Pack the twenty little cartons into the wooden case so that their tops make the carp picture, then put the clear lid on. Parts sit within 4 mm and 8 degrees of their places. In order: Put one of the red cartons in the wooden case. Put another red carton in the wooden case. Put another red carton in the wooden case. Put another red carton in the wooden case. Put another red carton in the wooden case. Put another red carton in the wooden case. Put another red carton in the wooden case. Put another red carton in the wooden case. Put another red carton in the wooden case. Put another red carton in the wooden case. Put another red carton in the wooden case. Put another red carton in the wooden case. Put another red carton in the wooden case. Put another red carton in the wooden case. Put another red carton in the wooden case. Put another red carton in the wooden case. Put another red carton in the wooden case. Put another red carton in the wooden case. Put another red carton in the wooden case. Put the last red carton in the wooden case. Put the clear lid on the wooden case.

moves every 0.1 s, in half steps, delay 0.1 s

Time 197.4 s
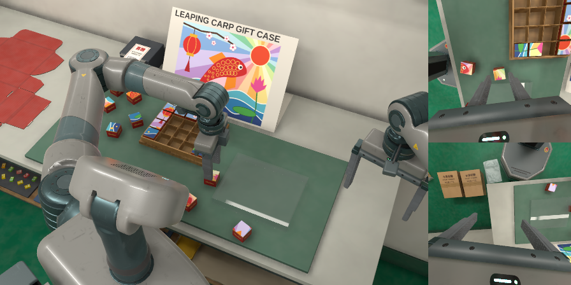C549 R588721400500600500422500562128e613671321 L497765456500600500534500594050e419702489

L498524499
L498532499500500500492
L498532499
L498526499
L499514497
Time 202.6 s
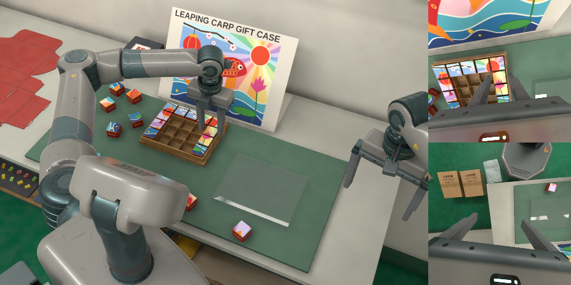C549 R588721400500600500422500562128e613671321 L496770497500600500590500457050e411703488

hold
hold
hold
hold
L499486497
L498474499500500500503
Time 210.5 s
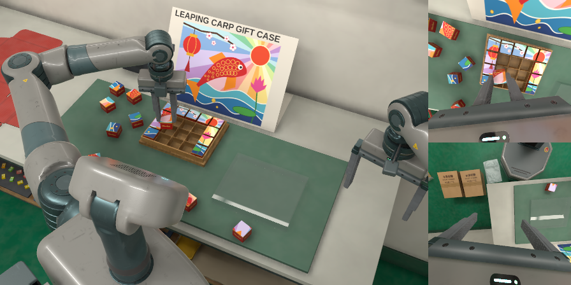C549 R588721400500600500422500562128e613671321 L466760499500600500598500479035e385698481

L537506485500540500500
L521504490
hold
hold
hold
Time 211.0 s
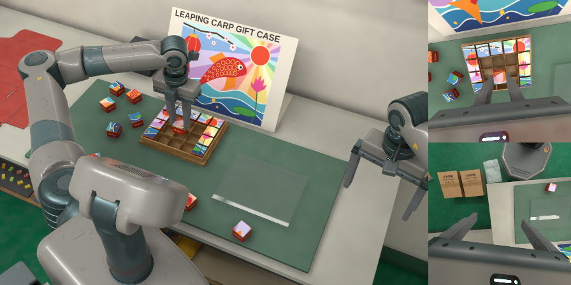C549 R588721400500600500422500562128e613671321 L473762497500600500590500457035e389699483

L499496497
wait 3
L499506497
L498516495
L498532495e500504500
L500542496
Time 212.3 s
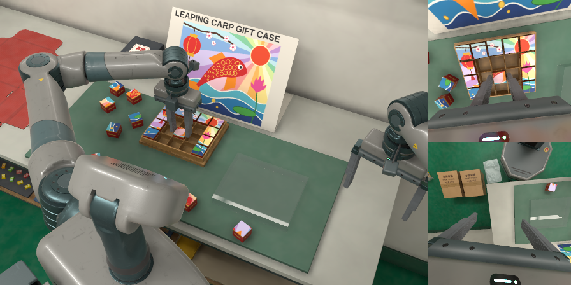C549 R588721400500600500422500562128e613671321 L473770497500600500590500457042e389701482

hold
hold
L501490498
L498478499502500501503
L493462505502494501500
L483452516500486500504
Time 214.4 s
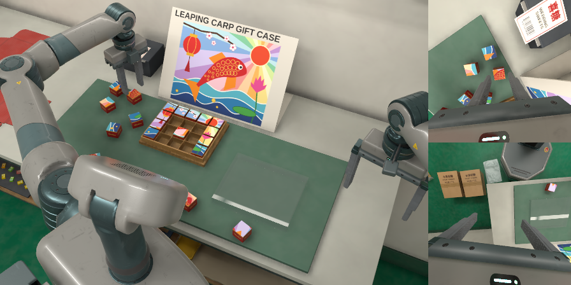C549 R588721400500600500422500562128e613671321 L432765542500600500572500569050e376698477

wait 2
L499504497
L497512496
L497522496
L499530497500500500492
L499530497
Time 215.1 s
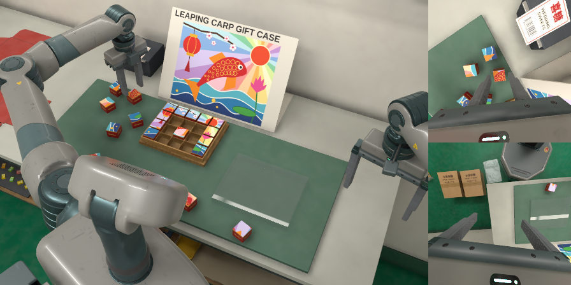C549 R588721400500600500422500562128e613671321 L431768542500600500572500569049e376698477

L501524498
L501514498
hold
L500500496
L500498496500498500490
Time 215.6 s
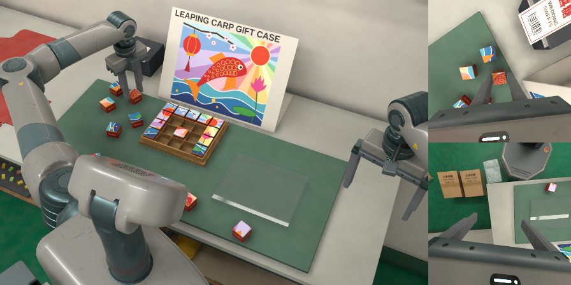C549 R588721400500600500422500562128e613671321 L431772542500600500572500569042e376699477

hold
hold
hold
L501496498500500500495
hold
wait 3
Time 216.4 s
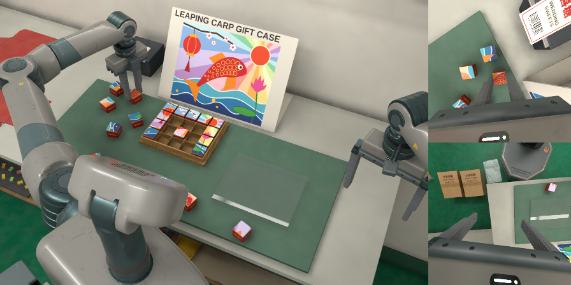C549 R588721400500600500422500562128e613671321 L432772542500600500572500570035e376699477

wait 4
L502488496500502500500
L506476492500506500500
L518460482500514500500
L533450470500526500500
L556442452500542500500
L578442437500558500500
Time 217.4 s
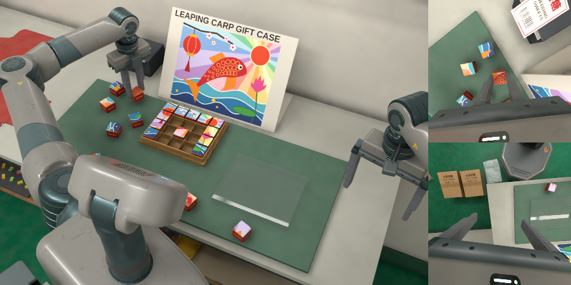C549 R588721400500600500422500562128e613671321 L436765538500600500580500560035e376698477

L599452423500574500500e528488516
L611466411500584500500
L618480406500590500500
L619490404498592499500
L617498405498590499500
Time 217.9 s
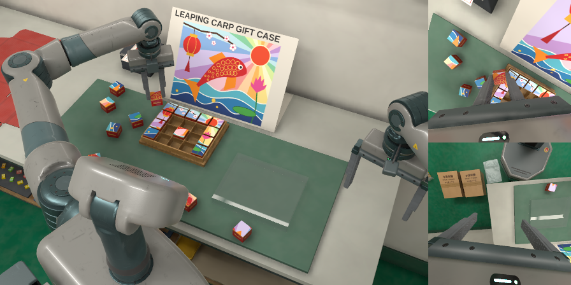C549 R588721400500600500422500562128e613671321 L457759522500600501600500509035e383697480

L610504408498584499500
L595508421498572499500
L579508435498560499500
L555506454500542500500
L533504470500526500500
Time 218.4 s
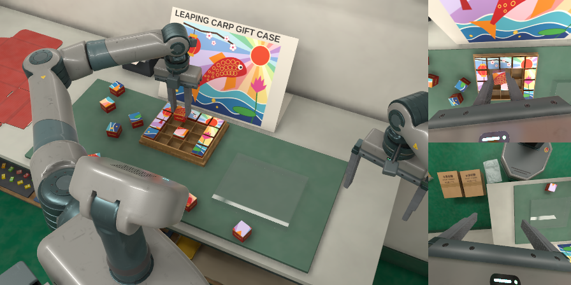C549 R588721400500600500422500562128e613671321 L475761508500600500593500462035e394699484

L517502484
hold
hold
hold
L499506497
L499516497
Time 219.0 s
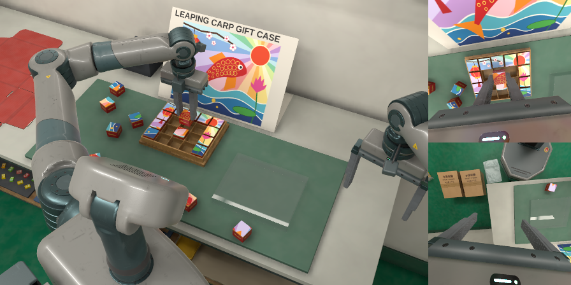C549 R588721400500600500422500562128e613671321 L477761506500600500590500457035e395699485

L499532497
L501544498e506512501
L501542498e506512501
L501534498501500498514e506508501
L500520496501500498507
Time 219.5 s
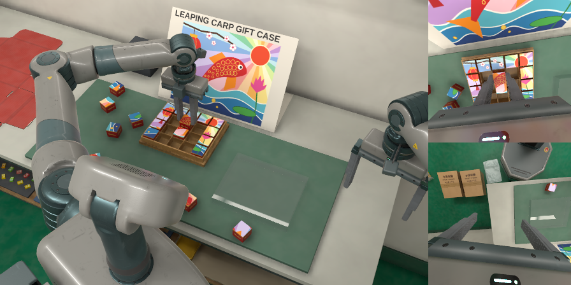C549 R588721400500600500422500562128e613671321 L478768506500600500590500457035e395701485

hold
hold
hold
hold
L498488499
L498478499500500500503
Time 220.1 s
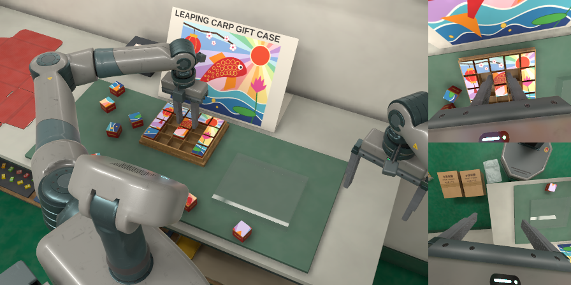C549 R588721400500600500422500562128e613671321 L478770506500600500590500457042e395701485

L490464497500492500500
L477454497500480500503
L449454494500456500500
L422460494500432500500
L389474492500404500500
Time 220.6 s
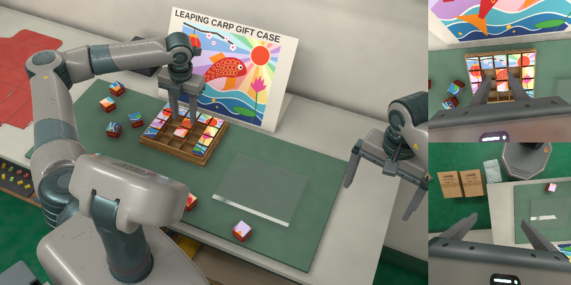C549 R588721400500600500422500562128e613671321 L473764506500600500595500470048e389699483

L362484492500382500500
L343494491499364502500
L335498489497356501505
L336504490498356499500
L344508492500364500500
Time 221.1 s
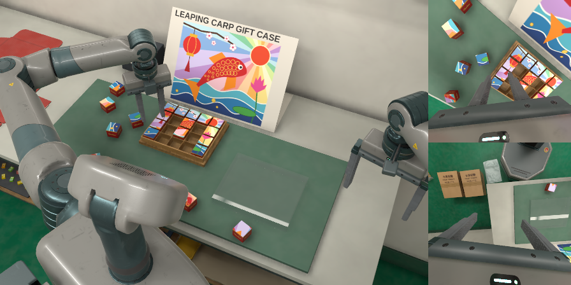C549 R588721400500600500422500562128e613671321 L445762505500600500586500551053e364695469

L365512491499382502497
L391514493499404502500e434488441
L424512495499432502500e456496459
L453510496500458500500e473500477
L475504496500478500500e489502487
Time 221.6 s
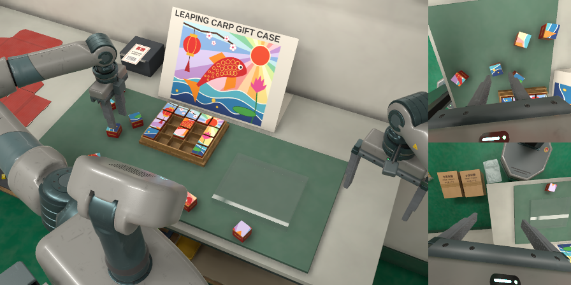C549 R588721400500600500422500562128e613671321 L422764504500600500532500595050e350693457

hold
hold
hold
hold
L499504497500498500500
L499512497
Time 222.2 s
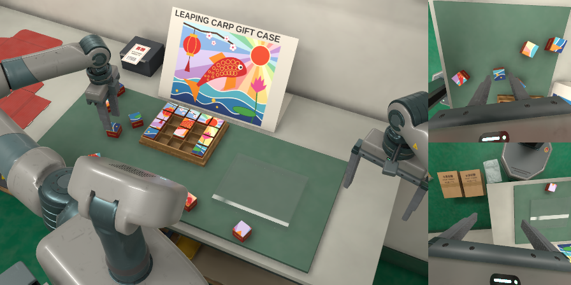C549 R588721400500600500422500562128e613671321 L420765504500600500526500597050e349693456

L499524497
L499532497500498500492
L499532497
L501524498
L501514498502500501500
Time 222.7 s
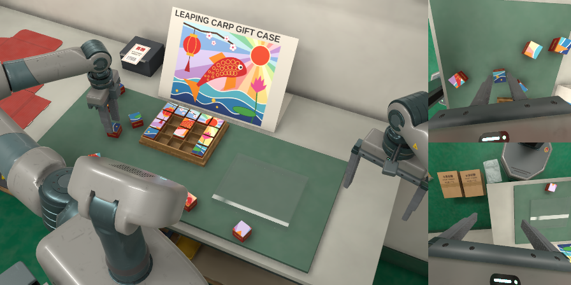C549 R588721400500600500422500562128e613671321 L420770504500600500524500597042e350693457

hold
hold
L500498496500500500490
hold
hold
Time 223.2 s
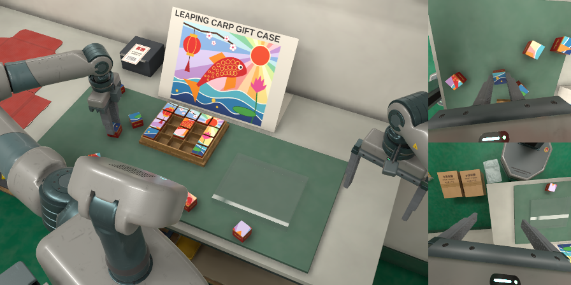C549 R588721400500600500422500562128e613671321 L420772504500600500525500597035e350693457

hold
L502488496500502500495
L506478497500506500500
L520462492500520500500
L537452485500538500500
L561444478500564500500
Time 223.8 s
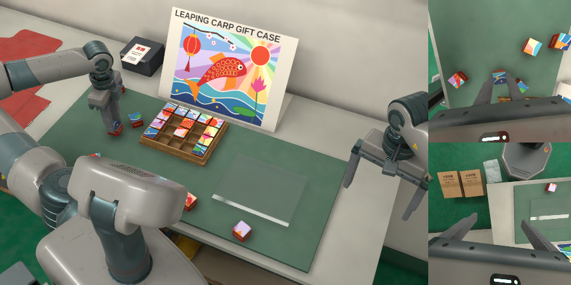C549 R588721400500600500422500562128e613671321 L422768503500600500533500594035e350693458

L583444471500586500500
L604452464500608500500
L618466460500622500500
L627480455500630500500
L627492455500632500500e597512570
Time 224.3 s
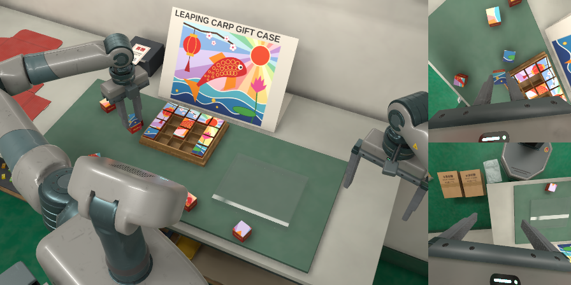C549 R588721400500600500422500562128e613671321 L442760497500600500587500550035e362695468

L625498454500630500500e598510567
L619502458500624500500e599508560
L602506463501606498500e585506549
L584508469501586498500e571510537
L557506477501560498500e552510525
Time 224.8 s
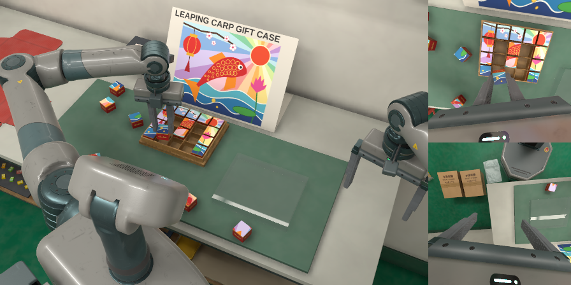C549 R588721400500600500422500562128e613671321 L464760489499600500596501473035e380697479

L535504484500538500500e538506517
L518502491500520500500
hold
hold
hold
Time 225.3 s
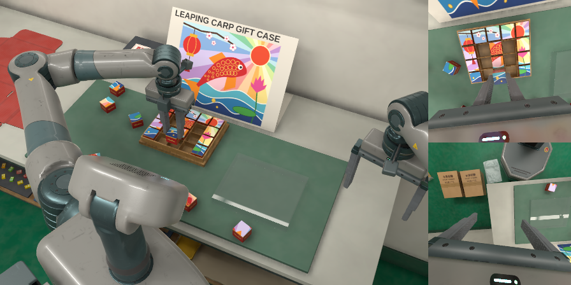C549 R588721400500600500422500562128e613671321 L469761488500600500590500457035e384698481

hold
L499506497
L499516497
L499532497
L499542497
L499542497
L499534497500500500514
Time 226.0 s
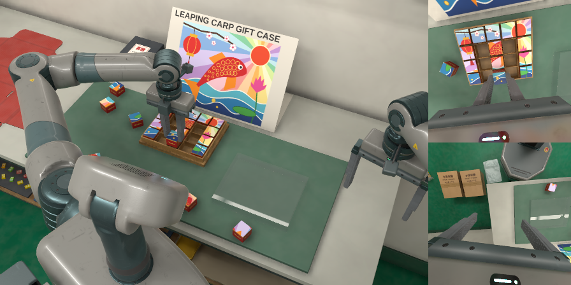C549 R588721400500600500422500562128e613671321 L469767488500600500590500457035e384700481

L499520497500500500507
hold
hold
hold
hold
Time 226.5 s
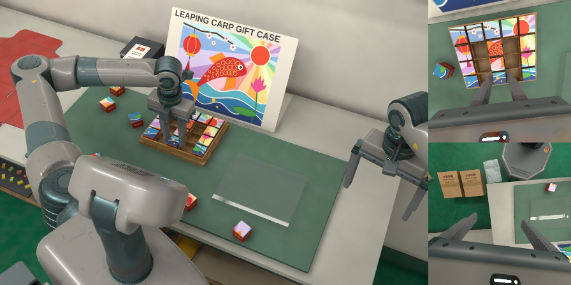C549 R588721400500600500422500562128e613671321 L468770488499600500590500457042e384700481

hold
L501488498
L499476497501500498503
L492462503501496498500
L480452512500490500503
L460450529500476500500
L438458547500462500500
